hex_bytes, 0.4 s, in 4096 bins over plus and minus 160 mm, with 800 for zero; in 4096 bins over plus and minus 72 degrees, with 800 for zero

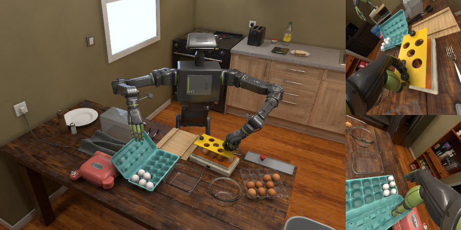R -177 854 1224, 1 100 0, 29 0 -96, 96, tips 15 -12 123, 21 106 124, 4 106 125, -13 107 122, -28 104 102. L 344 986 1259, 0 100 1, 100 0 -1, 30, tips 15 -24 125, 24 -69 125, 7 -69 125, -10 -41 61, -22 -40 56. Base. Camera 1910, 0 52 86, 100 -1 0

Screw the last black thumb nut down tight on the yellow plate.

7FC8038038008008000008008008008008008008008008008008008008008008007FD80580B8027FC4B2B068008008008008008008008008008017F88207FB80881F800800800
